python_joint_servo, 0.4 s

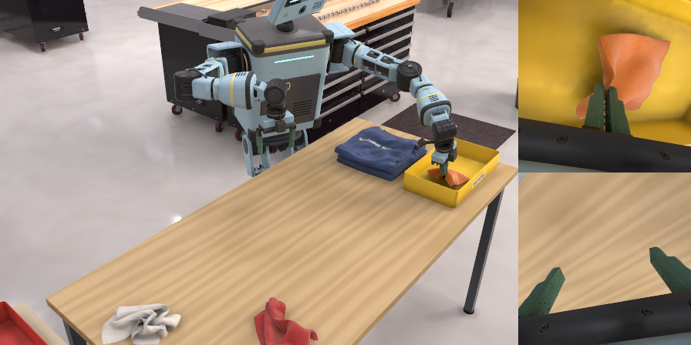R joints 112 46 -96 104 -82 91 -124, 451 -230 270, -1 0 -100, -3 100 0, 110. L joints 92 35 -105 49 84 -81 42, 566 433 72, -12 27 -96, -40 87 29, 4. Torso joints 504. Base. Camera 1953 -895 1138, -80 32 -51, 38 92 -2
right.servo_j([1.949, 0.812, -1.667, 1.817, -1.422, 1.583, -2.168])
right.gripper.move(0.110)
left.servo_j([1.597, 0.604, -1.831, 0.851, 1.465, -1.408, 0.738])
left.gripper.move(0.004)
torso.move(0.504)
base.move(0.000, 0.000, 0.000)

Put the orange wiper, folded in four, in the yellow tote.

left.servo_j([1.536, 0.567, -1.754, 0.790, 1.515, -1.319, 0.703])
left.gripper.move(0.000)
